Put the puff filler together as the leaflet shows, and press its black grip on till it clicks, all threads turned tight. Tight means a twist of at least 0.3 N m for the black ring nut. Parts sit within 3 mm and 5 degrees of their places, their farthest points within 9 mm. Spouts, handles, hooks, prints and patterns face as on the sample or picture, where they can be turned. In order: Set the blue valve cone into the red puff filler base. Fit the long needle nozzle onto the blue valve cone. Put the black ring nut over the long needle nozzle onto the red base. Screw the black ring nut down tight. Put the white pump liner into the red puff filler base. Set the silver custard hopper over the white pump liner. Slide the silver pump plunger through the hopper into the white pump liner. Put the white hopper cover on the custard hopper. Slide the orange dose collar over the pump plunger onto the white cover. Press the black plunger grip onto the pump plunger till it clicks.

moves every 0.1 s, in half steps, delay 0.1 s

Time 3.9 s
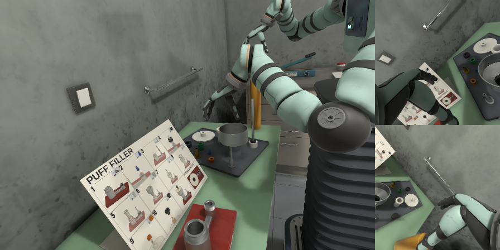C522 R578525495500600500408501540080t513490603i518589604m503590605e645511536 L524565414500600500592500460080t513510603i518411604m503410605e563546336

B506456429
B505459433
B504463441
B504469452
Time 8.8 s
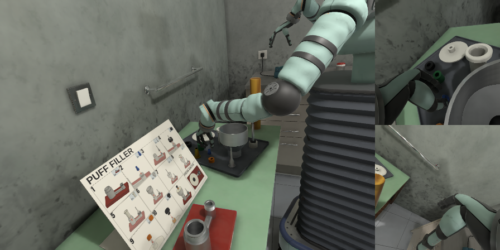C522 R622525539500600500427500568080t513490603i518589604m503590605e700511556 L511613451527596504573483433022t513477604i518443605m504443605e557544376

L500516498t500496500i500505500m500504500
L502506500i500505500m500505500
Lt500498500m500505500
Lt500497500i500504500m500505500
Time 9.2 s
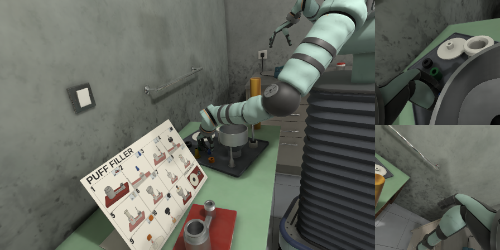C522 R622525539500600500427500568080t513490603i518589604m503590605e700511556 L511617451526596504573483433014t513474604i518447605m504447605e558546378

Lt500496500i500505500m500505500
Li500505500m500505500
Lt500496500i500505500m500505500
Lt499501500i500505500m500501500
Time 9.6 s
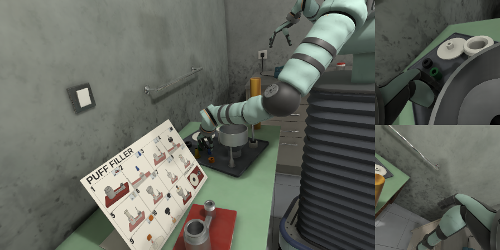C522 R622525539500600500427500568080t513490603i518589604m503590605e700511556 L512617451526596504573483433006t513471605i518452606m503452606e558546378

Lt500498499i500502499m500501499
Lt500494498i500503499m500502499
Li500501499m500501499
L500494500
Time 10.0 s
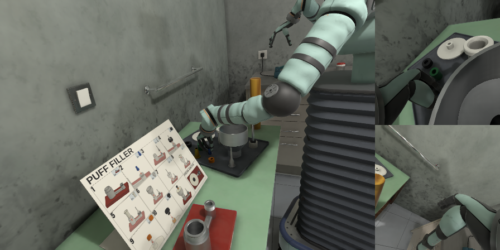C522 R622525539500600500427500568080t513490603i518589604m503590605e700511556 L511617451526596504573483433005t513471604i518454605m503453605e558546378

L500478500t500496499m500502499
L500458496i500503499
L497444478500494500500
L495438456500486500500
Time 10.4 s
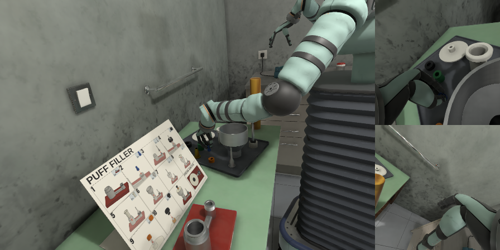C522 R622525539500600500427500568080t513490603i518589604m503590605e700511556 L511611450526596505573483434004t513470604i518453605m503452605e558544376

L494436434500480500500
L497438416500474498500t500496499
L502444404500470498500t500495499i499503499m500503499
L505454396500466500500
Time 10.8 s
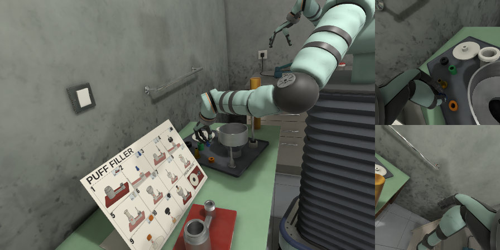C522 R622525538500600500427500568080t513490603i518589604m503590605e700511556 L510598435525596509583483447004t513470604i518454605m503452605e559538361

L509466394500464500500
L509476394500462500500
L507484396500462500500e550474439
L505490396500462500500e551478447
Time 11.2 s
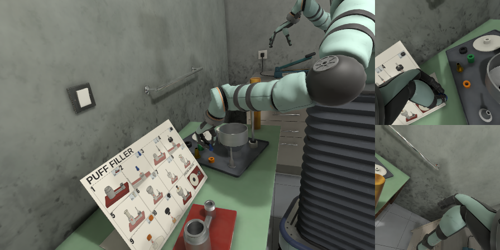C522 R622525538500600500427500568080t513490603i518589604m503590605e700511556 L511591412521596516595484472004t513470604i518454605m503453605e567529343

L501496396500462498500e549478455
L497500396498462500500
L491506393498462500500
L487508391498464500500
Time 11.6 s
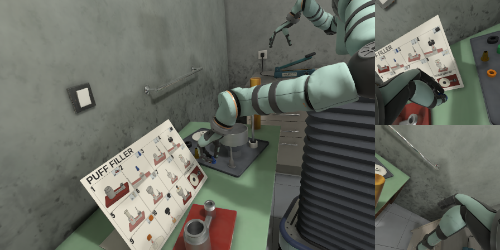C522 R622525538500600500427500568080t513490603i518589604m503590605e699511556 L511591389516596521599483500004t513470604i518454605m503453605e578524333

L481510393500468500500
L478512398500472500500
L479516415498476502500
L480518433498482502500
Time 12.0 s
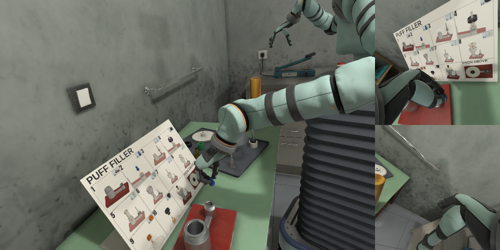C522 R622525538500600500427500568080t513490603i518589604m503590605e699511556 L506594367512596525596483523004t513470604i518454605m503452605e584521328

L489518459498490500500
L495514480
L498508494t500496499
L500500500t500497499i500502499
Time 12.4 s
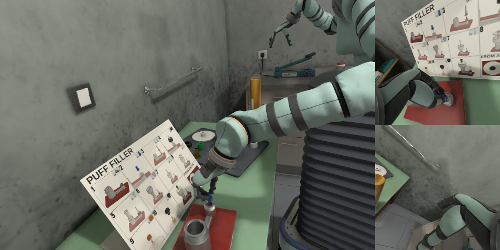C522 R622525538500600500427500568080t513490603i518589604m503590605e699511556 L503598359510596525594483529004t513470604i518454605m503452605e585522329

hold
Lm501502499
L502496500500498500500
hold
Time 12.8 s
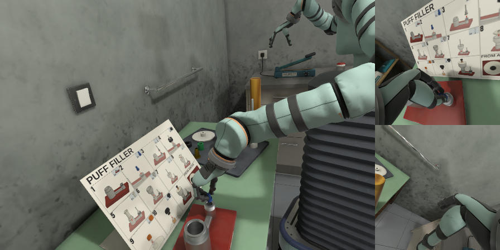C522 R622525538500600500427500568080t513490603i518589604m503590605e699511556 L503599359510596525594483529004t513470604i518454605m503453605e584523329

hold
hold
L502500502498500502500
L502504502496500504500
L502506502496500504500
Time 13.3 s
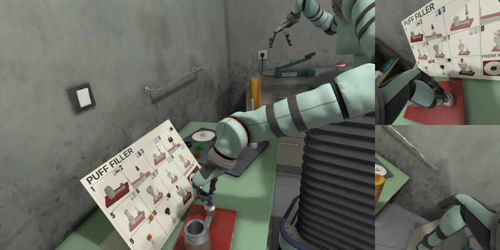C522 R622525538500600500427500568080t513490603i518589604m503590605e699511556 L503599359509597524594484530004t513470604i518454605m504452605e585523330

L502506502
L502506500
L502508500
L502508500
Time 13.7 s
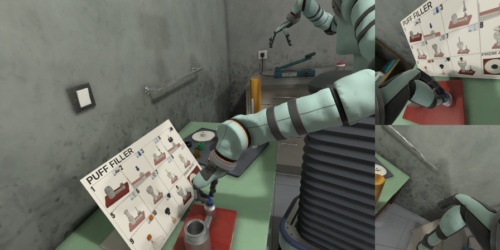C522 R622525538500600500427500568080t513490603i518589604m503590605e699511556 L503601359508597522594485530004t513470604i518454605m504452605e585525330

L502506500
L502506500
L502506500
L502504500
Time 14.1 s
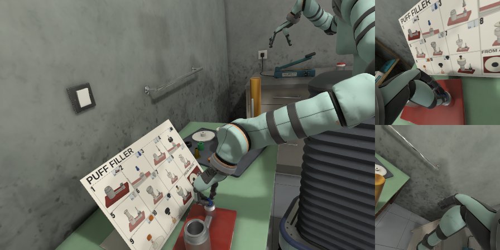C522 R622525538500600500427500568080t513490603i518589604m503590605e699511556 L503603359508597523594485530004t513470604i518454605m504452605e585527331

hold
hold
L502496500t501497499
L502494500t500499500i500501500m500501500
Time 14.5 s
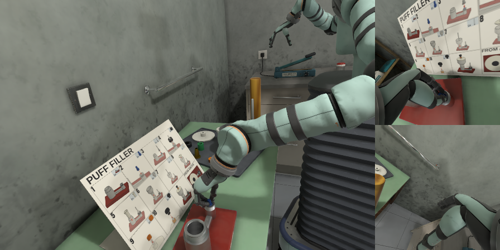C522 R622525538500600500427500568080t513490603i518589604m503590605e699511556 L503604359508597522594486530004t513470604i518454605m504452605e585527332

Lt500501500i500499500m500499500
Lt500501500i500498500
Lt500502500i500498500m500498500
L502494500t500503500i500497500m500497500
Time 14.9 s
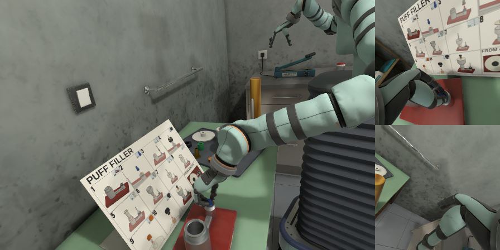C522 R622525538500600500427500568080t513490603i518589604m503590605e699511556 L503604359508597523594485530006t513471605i518453605m504451605e585527332

L502482500t500506500i500493500m500493500
L504468504t500507500i500491500m500492500
L511458523500502500500t500505500
L521456545498506502500
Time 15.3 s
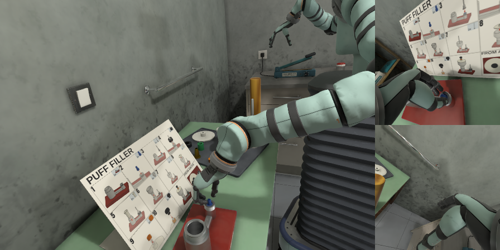C522 R622525538500600500427500568080t513490603i518589604m503590605e699511556 L503601360508597523594486530017t513476605i518447605m504446605e585525330

L528464570494512504500
L532474590492518503500t500501500i500499500m500499500
L536484596492524503500i500499500
L540492597490526503500
